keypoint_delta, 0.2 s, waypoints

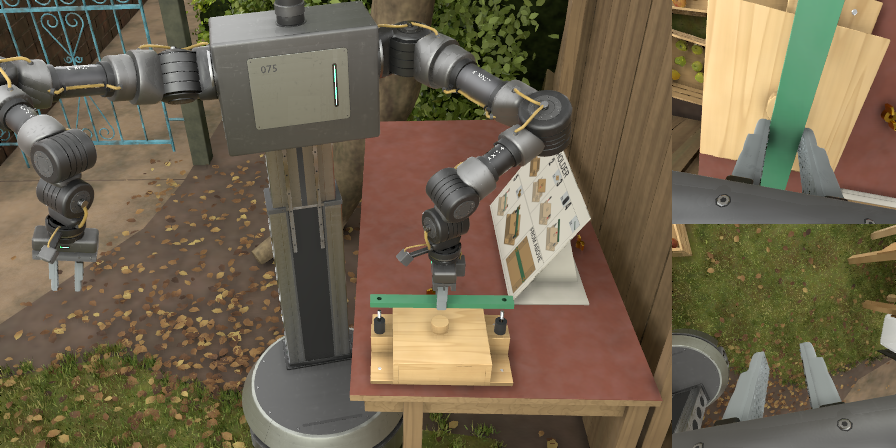R -569 835 975, -26 96 -5, -95 -27 -19, 31. L 176 1008 1074, 0 100 0, 7 0 100, 27. Base. Camera 1968, -3 59 80, 100 5 0

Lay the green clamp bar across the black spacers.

R500500500 L500507500498500473502500527 B500500500
